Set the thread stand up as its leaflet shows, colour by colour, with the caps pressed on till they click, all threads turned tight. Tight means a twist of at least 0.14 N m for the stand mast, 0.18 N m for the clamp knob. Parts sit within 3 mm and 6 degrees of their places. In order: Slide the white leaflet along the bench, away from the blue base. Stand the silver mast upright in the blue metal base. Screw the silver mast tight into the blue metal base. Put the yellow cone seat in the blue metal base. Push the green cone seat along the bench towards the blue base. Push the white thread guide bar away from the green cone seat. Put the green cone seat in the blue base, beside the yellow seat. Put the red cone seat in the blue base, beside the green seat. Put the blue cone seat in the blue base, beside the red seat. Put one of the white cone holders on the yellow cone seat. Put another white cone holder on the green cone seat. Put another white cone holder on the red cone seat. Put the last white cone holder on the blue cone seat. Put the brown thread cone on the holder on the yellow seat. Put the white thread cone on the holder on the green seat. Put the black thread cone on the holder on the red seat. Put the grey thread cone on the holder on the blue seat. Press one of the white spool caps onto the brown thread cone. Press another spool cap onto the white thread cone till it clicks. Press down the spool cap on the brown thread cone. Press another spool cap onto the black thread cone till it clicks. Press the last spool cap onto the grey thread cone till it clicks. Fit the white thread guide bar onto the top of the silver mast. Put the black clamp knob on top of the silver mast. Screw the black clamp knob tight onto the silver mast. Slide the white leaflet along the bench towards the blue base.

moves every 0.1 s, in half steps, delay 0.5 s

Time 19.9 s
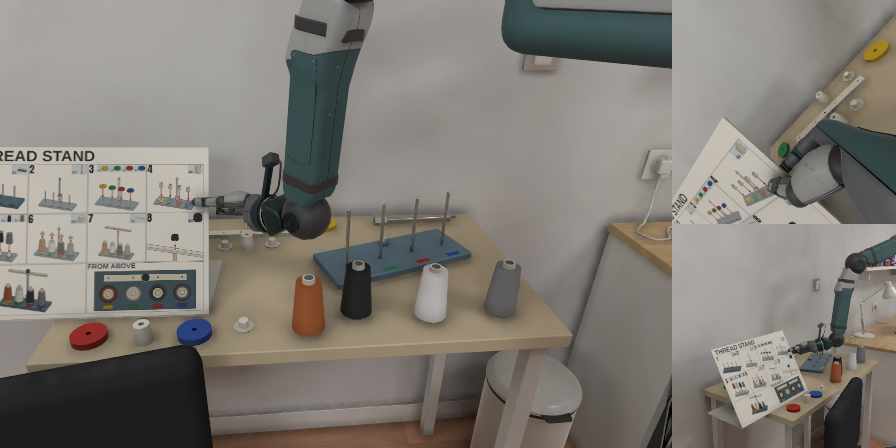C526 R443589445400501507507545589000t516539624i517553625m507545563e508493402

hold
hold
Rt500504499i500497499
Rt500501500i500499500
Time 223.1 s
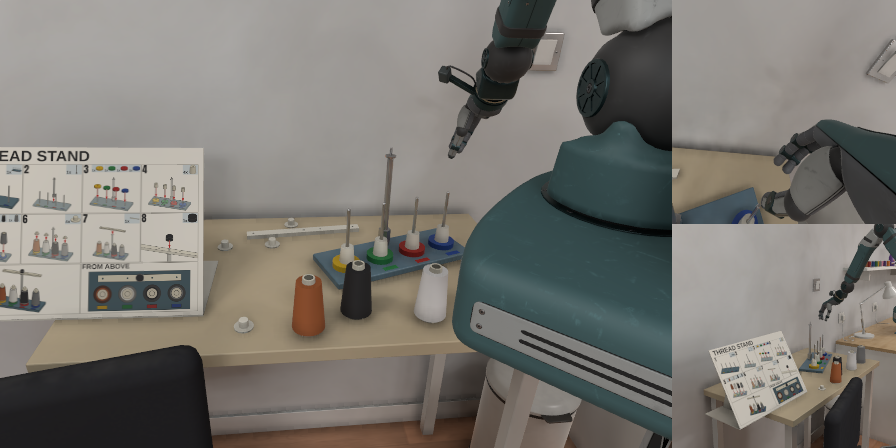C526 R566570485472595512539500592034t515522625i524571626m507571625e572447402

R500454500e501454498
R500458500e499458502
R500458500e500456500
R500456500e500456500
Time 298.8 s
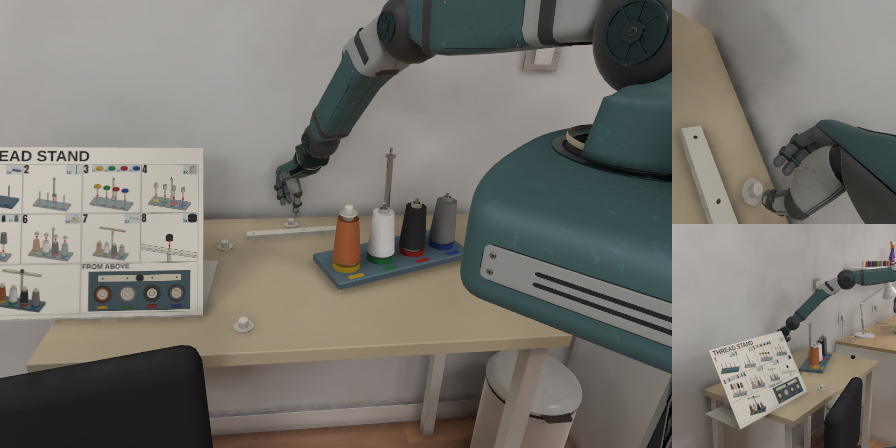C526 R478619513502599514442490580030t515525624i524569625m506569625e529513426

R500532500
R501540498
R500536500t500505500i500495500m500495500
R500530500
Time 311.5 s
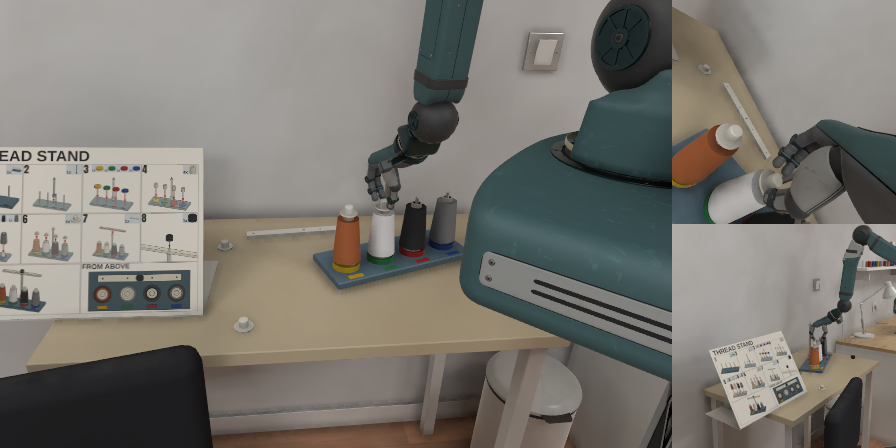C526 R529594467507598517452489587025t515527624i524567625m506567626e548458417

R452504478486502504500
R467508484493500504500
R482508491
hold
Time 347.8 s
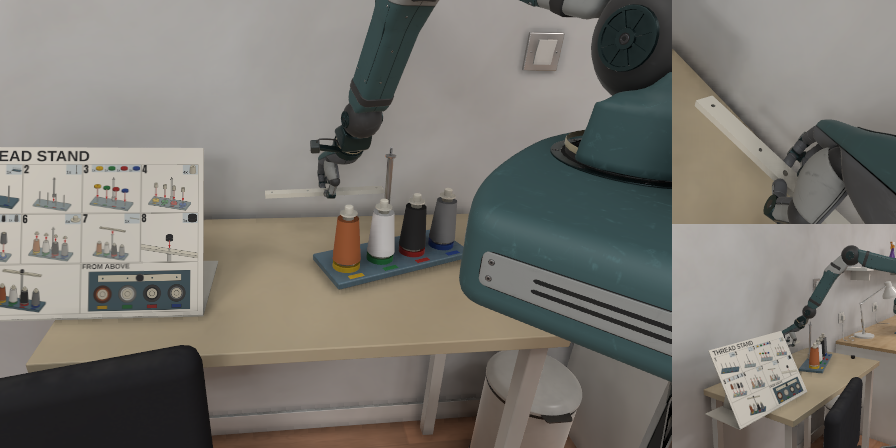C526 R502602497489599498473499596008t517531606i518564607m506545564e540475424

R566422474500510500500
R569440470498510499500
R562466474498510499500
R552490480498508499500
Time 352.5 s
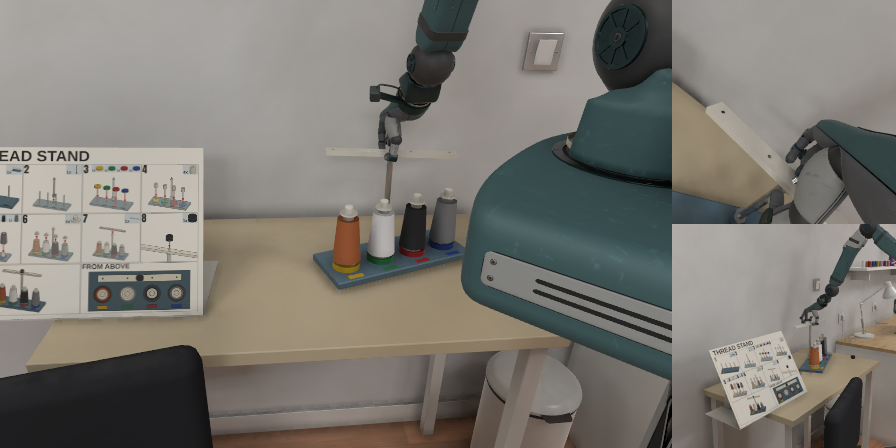C526 R528578483489599499487500599024t516520607i517574608m506544572e553451413

R471500479500494500500
R478500477500494500500
R485500473500496500500
R495500474
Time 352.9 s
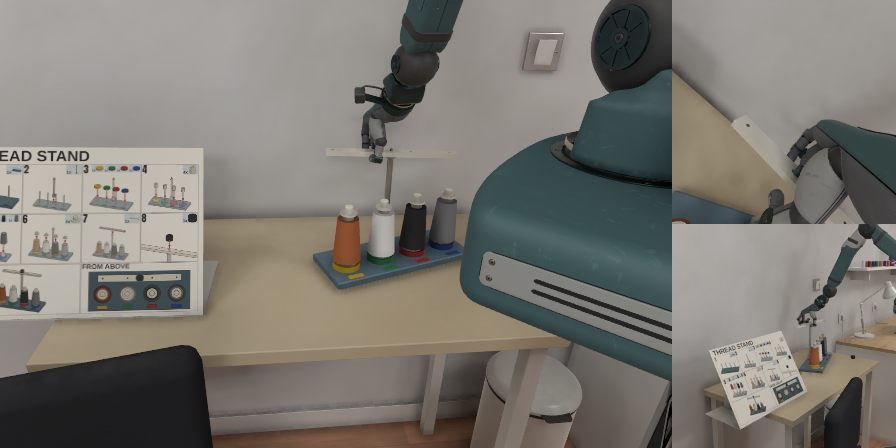C526 R520579481489599498481500598024t516520607i517574608m506544575e550451412

R504500474500498500500
R509500476500500500500
R513500477
R516500480500502500500
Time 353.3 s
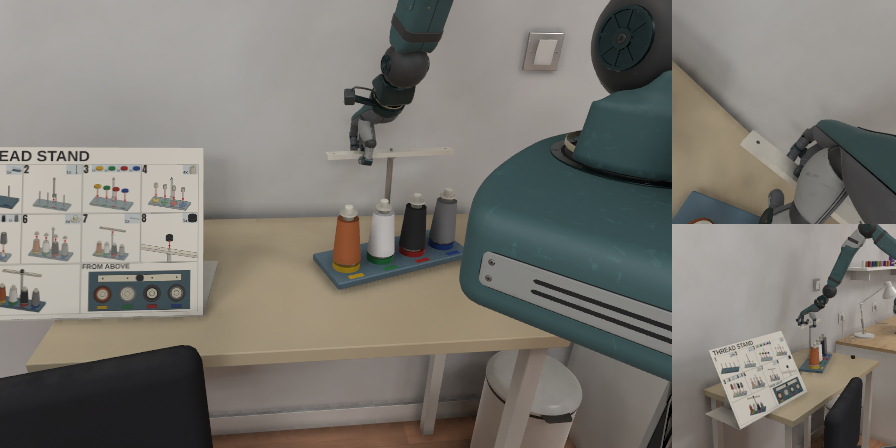C526 R515579476489599497477500597024t516520607i517574608m506544575e547450410

R518500482
R515500486500502500500
R512498489
R506492495
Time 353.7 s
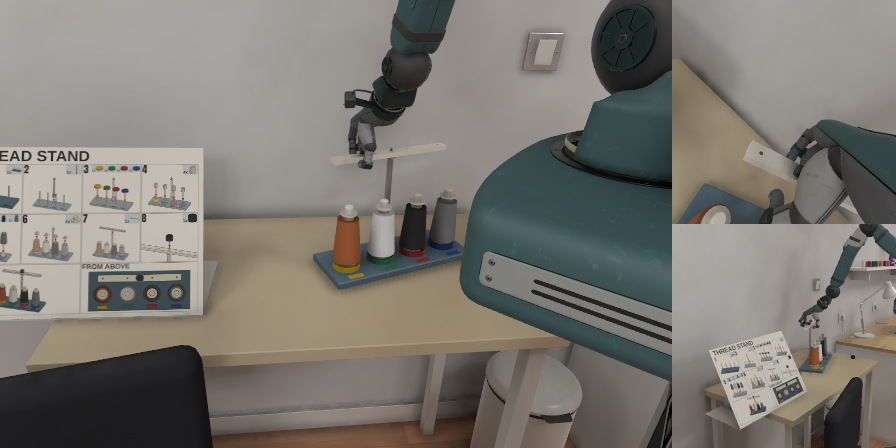C526 R516579471489599497476500597024t516520607i517574608m506544575e548448408

R499482502
R497472503
R499466502
R500466500
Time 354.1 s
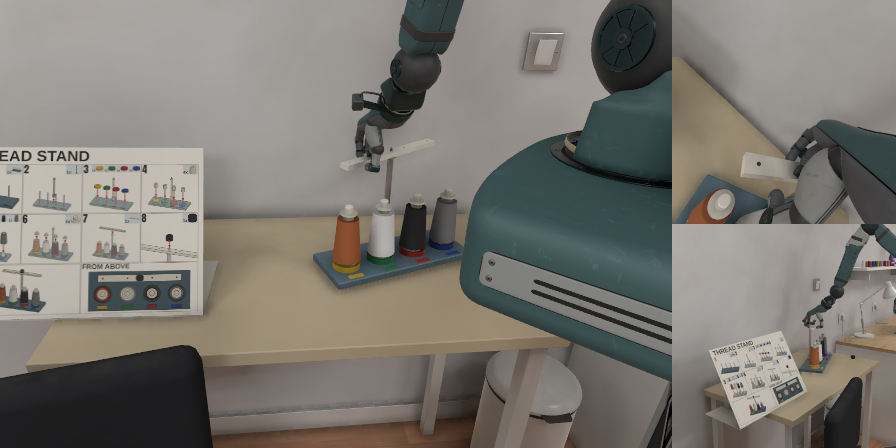C526 R519579468488599498477500597024t516520607i517574608m506544575e549447407

R501474498
R500484500
hold
hold
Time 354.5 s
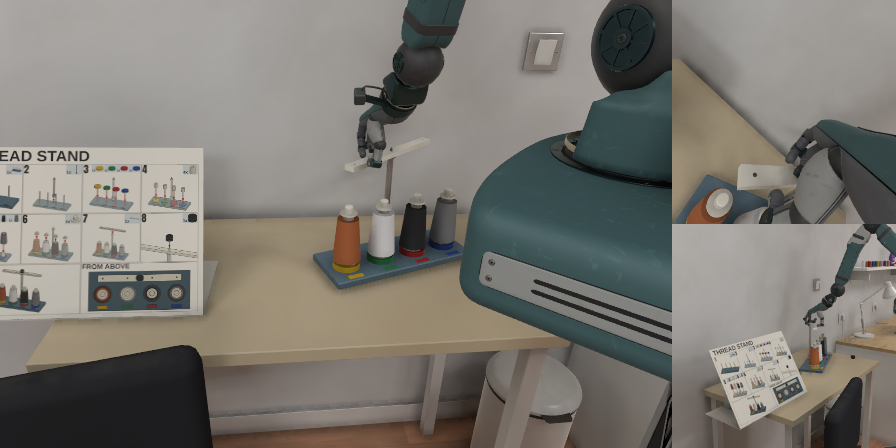C526 R519575468489599498477500597024t516520607i517574608m506544575e550444404

hold
Rt500500501i500501502
Rt501495508i500508510m499501511
Rt502485515i502520516m499514534
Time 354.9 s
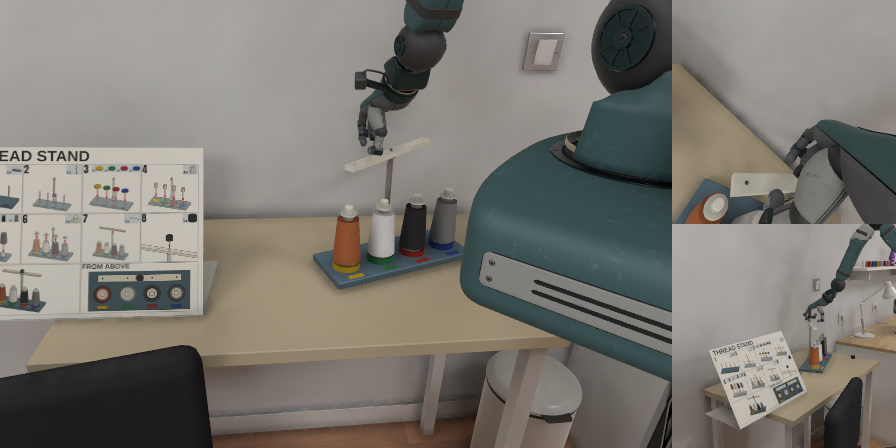C526 R519570468489599498477500597024t516520607i517574608m506544575e551441402

Rt500475515i504525513m499537546
Rt499475508i506521505m501557536
Rt500484502i504509501m501548517
Rt499493500i503504500m501528503
Rt499497499m501511499
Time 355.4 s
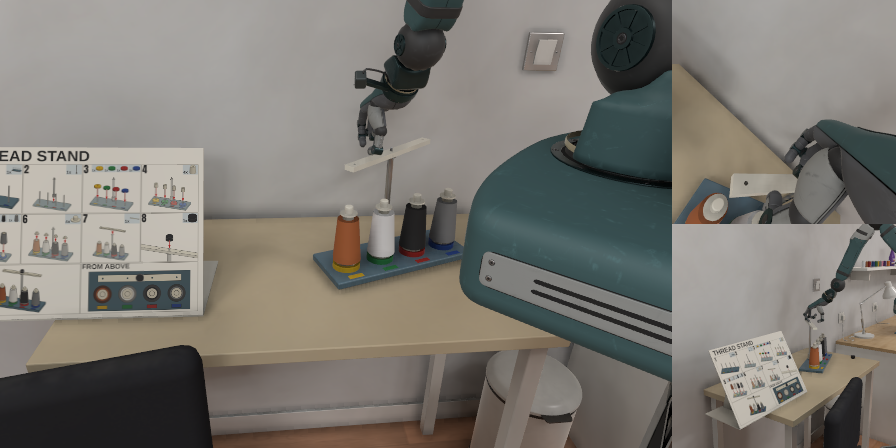C526 R519570468489599498477500597036t517514615i517584619m505545589e551441402

hold
R509496498500502500500t499501500i501499500m500500499
R526486497501504498500m500498500
R554480493501506496500t499515501i501489500m500488500
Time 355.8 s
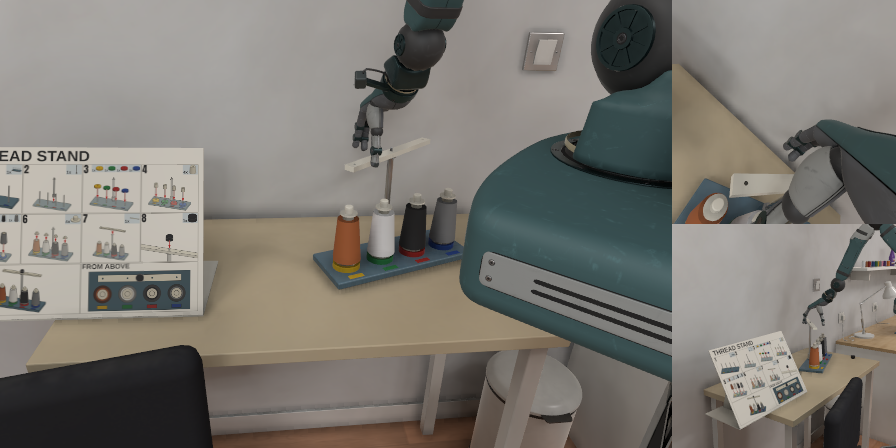C526 R519570468489599498477500597096t517489624i522605625m506602626e551441402

R583482489502510494500m500487500
R600500488502512492500t500512501i500493499m500487500
R603528484500510492500i500491499m500487500
R599552483501510490500t500503498i500488500m500488500
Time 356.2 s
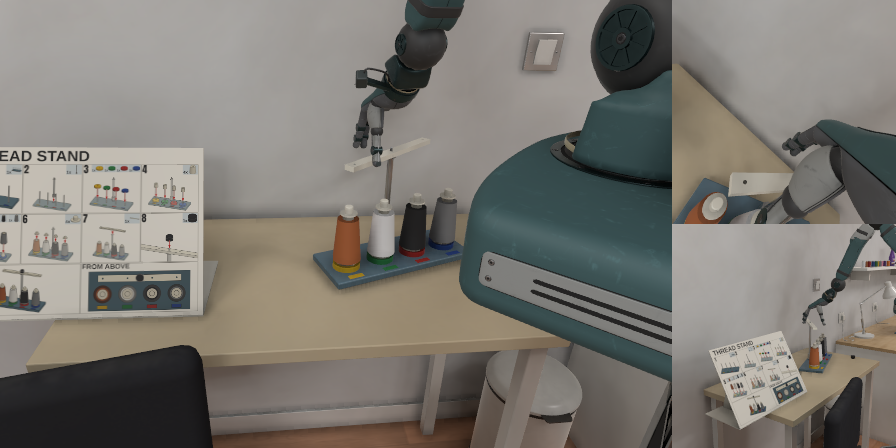C526 R521569468489599498479500598096t515489623i523601626m506605625e553440401

R595566482501510490500t500509499i500488500m500488500
R595572482501510490500t500511500i500489500m500490500
R594574480501508490500t500512500i500495500m500495500
R592572477501510490500t500504500i500499500m500499500
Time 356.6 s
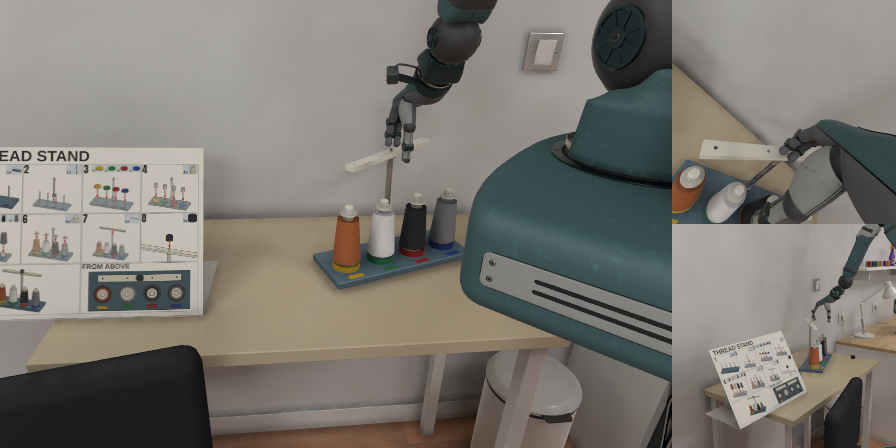C526 R539569465493600500485499599070t515504625i524590625m506589625e560438399

R593572475501510490500t500502500i500498500m500498500
R593572473501512490500t500503500
R591572473500514492500m500499500
R592570471498514491500t501509499i499495499m500496499
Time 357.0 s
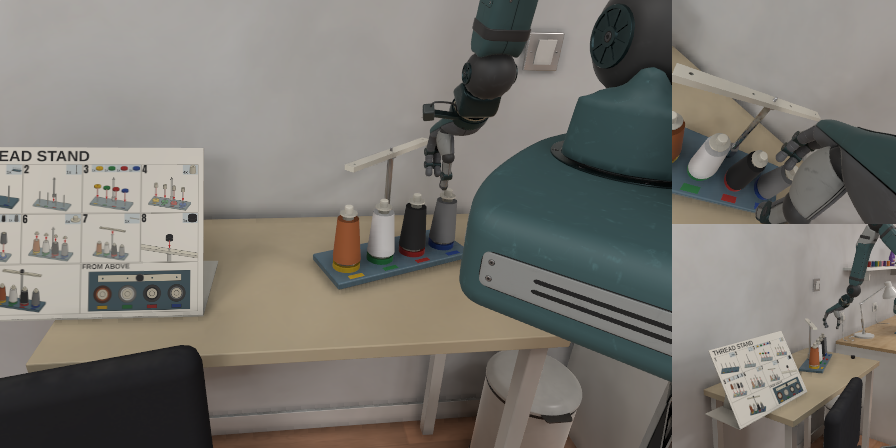C526 R558583461500600500492500600046t515515624i524576625m506576625e566446410

R590570470498516493500t500502500i500498500m500499500
R579570471500516494500i500501500
R561570476499512496500m500502501
R542562485499508496500t500498500
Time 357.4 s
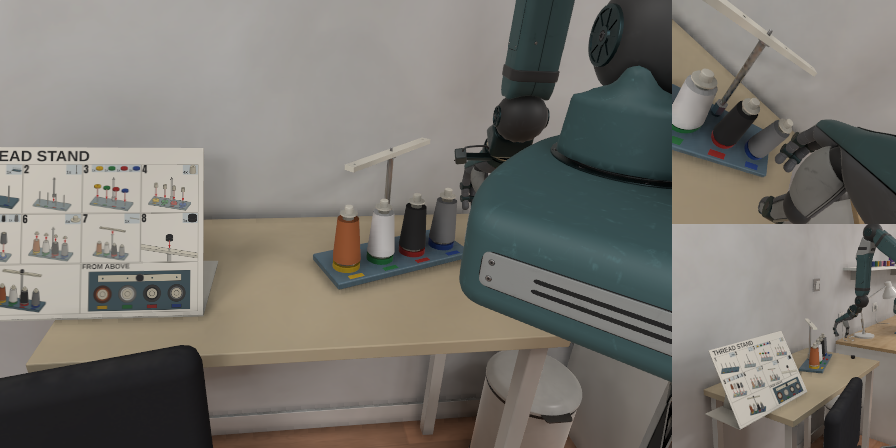C526 R576598456506600501500499600041t515518624i524574625m506574625e576457420

R523548492
R509532497
R502514499
hold
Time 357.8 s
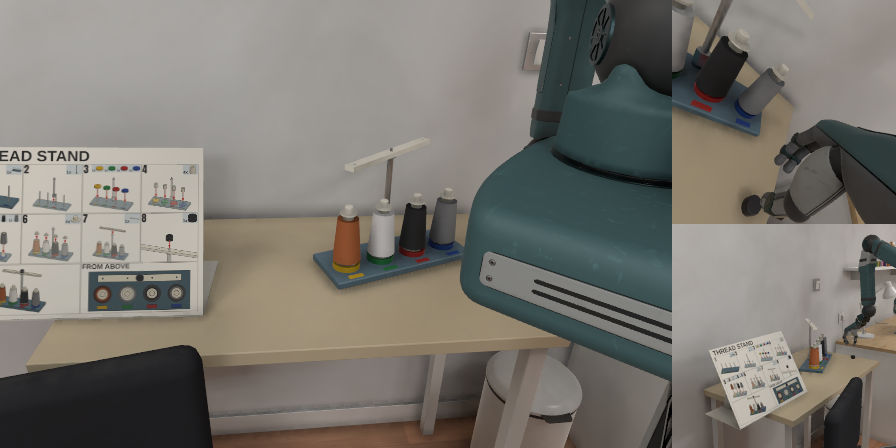C526 R592612450509600499510500599037t515521624i524573625m506573625e589472427

hold
hold
R500500500
hold
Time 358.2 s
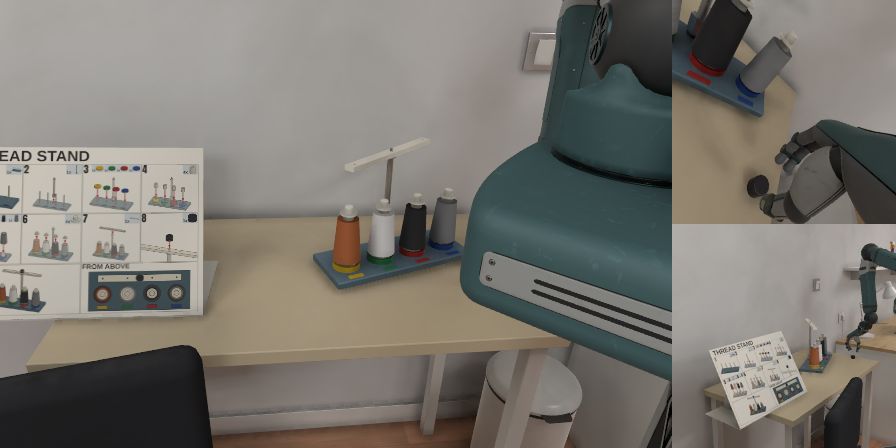C526 R595620449510599498512500599039t515520624i524574625m506574625e592479430

hold
R500516500
R499530502
R499538502
R500536500t500505500i500495500m500495500
R500530500
R500522500t500505500i500495500m500495500
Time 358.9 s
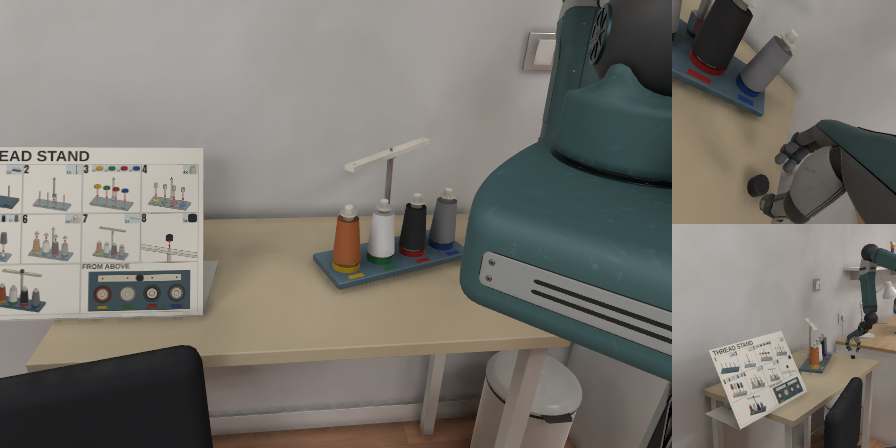C526 R595621449511599498512500599039t515520624i524574625m506574625e592480430

R500512500t500504500i500495500m500495500
R500504500t500504500i500495500m500495500
Rt500504500i500495500m500495500
Rt500504500i500495500m500495500
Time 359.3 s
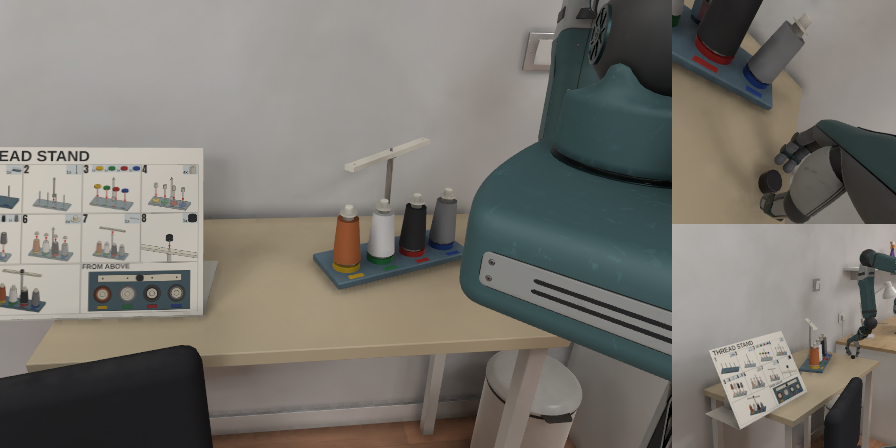C526 R595628449510599498512500599033t515523624i524570625m506570625e592488432

Rt500499500i500495500m500499500
Rt500503499i500499499m500498499
Rt500508498i499499499m500497498
Rt501510498
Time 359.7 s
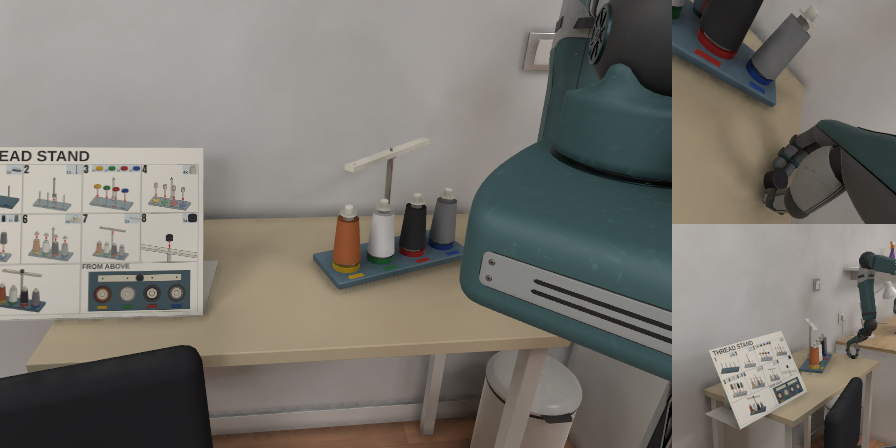C526 R595629449511599499512500599023t515527624i524565625m506565626e592489432

R500498500i499497499m500497499
R498482501m500496499
R492462506500498500500
R477438516500494500500t500507498
